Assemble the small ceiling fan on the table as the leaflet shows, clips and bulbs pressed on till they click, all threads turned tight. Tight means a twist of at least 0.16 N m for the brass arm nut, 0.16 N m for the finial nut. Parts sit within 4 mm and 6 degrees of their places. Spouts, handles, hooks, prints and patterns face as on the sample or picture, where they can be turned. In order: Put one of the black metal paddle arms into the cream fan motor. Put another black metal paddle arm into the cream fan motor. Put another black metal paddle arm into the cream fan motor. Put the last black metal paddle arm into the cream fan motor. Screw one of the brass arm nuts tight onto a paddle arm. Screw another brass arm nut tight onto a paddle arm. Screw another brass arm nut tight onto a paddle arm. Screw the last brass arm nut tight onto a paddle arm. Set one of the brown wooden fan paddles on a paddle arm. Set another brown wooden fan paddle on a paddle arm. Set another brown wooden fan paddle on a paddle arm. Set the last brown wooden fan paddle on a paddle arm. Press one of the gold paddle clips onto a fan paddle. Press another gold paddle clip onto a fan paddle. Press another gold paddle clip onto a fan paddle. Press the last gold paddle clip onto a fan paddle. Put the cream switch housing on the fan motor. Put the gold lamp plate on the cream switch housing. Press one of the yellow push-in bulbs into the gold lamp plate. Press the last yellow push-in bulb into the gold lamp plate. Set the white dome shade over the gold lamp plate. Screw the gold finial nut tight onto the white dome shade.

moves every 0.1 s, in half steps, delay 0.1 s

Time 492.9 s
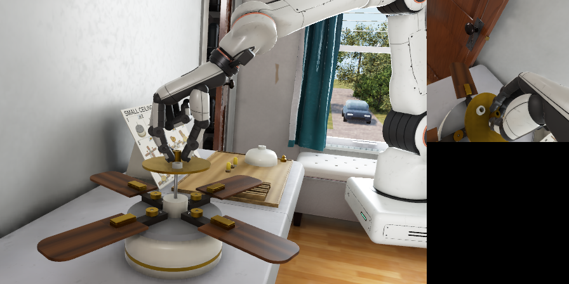C513 R482547443497600500400497502008t522550676i534581678m509579678r485561579l469559572e607455491

R503518503t502511498i498493498m500496499
R503538501t502511497
R501554502
R501558504t502508498i499494498m500497499
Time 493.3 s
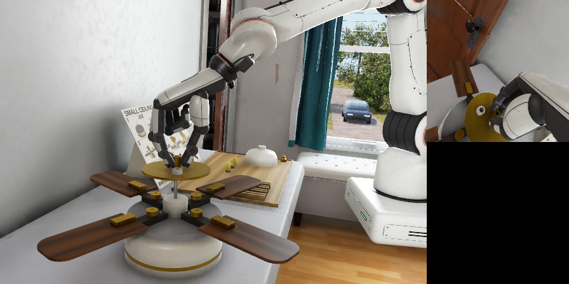C513 R482551443497600500400497502008t522551677i534581678m509579678r485561579l469559572e606456490

R503552503t501505498i499495498m500498499
R503544503t501504499i499496499m500499499l501500501
R503528501t501503499i499497499r500499502l501499502
R503516503t501504499r500499503l501499503
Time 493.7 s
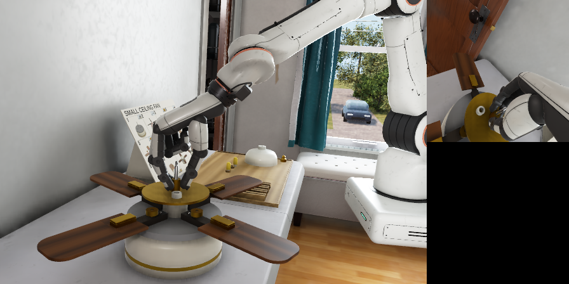C513 R482563443497600500400497502009t522550676i534581678m509579678r485561579l469559572e602457489

Rt501506498i499495498m500498499l501499502
Rt501507498r500501500l501500500
R501500502t501509498i499494498m500497499r500501498l500501499
Rt501511497i499493497m500496498l500501498
